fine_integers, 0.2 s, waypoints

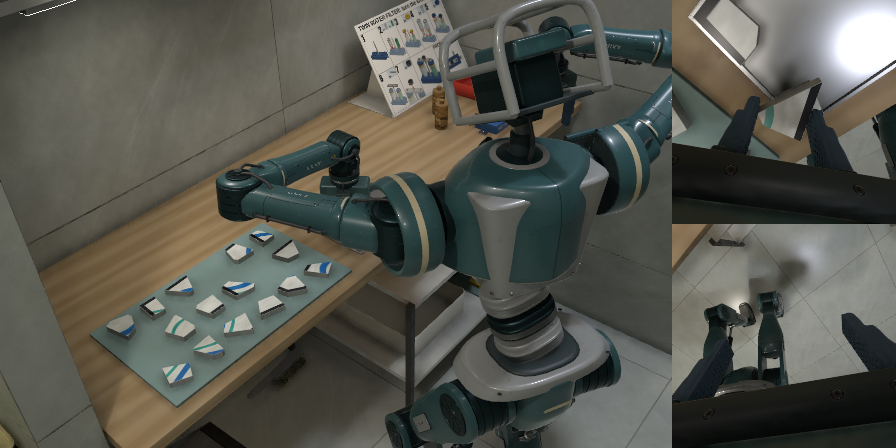R 293 -253 265, 0 0 -100, 0 -100 0, 110. L 410 181 59, 0 0 -100, -47 -88 0, 48. Base. Camera -832 646 1033, 76 -27 -59, -37 -93 -6
29266,-25277,26456,31414,-13,-12,11000,40967,18064,5875,-30472,7543,74,4790,0,0,0

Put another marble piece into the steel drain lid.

29254,-25263,26495,31420,-10,-4,11000,41262,15087,5430,-28575,13050,15,4193,-9,3,1
